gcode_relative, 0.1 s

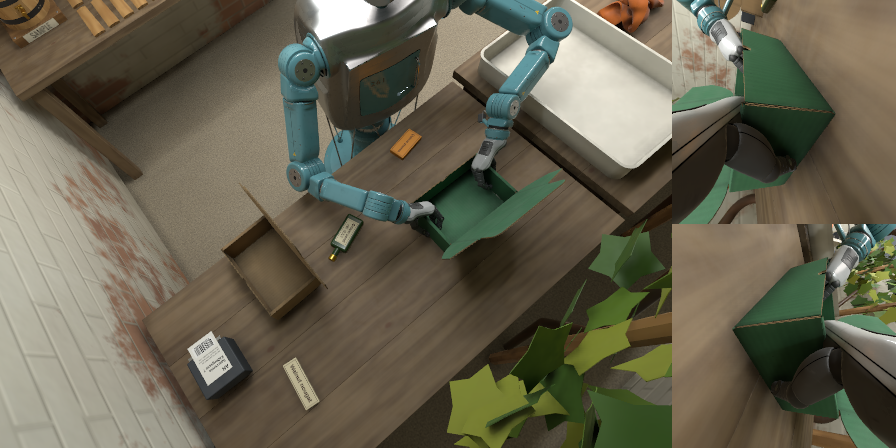R 573 -121 803, 53 9 -84, -8 100 5, 5, tips 12 37 123, 21 57 124, 4 59 123. L 533 115 802, 53 10 -84, -27 96 -6, 4, tips 10 -38 123, 22 -55 125, 4 -58 125. Base. Camera 855 -440 1927, -36 8 -93, 48 87 -11

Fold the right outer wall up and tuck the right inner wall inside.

T1 G91 G1 X0.2 Y0.2 Z4.1 A0.0 B0.0 C0.0 S6.5
T1 M100 (thumb) -0.6 -1.4 0.0
T1 M100 (middle) 0.0 1.7 0.0
T2 G91 G1 X0.2 Y0.3 Z2.7 A0.0 B0.0 C0.0 S4.9
T2 M100 (thumb) 0.4 1.3 0.1
T2 M100 (index) 0.2 -1.5 0.3
T2 M100 (middle) -0.1 -1.4 0.3
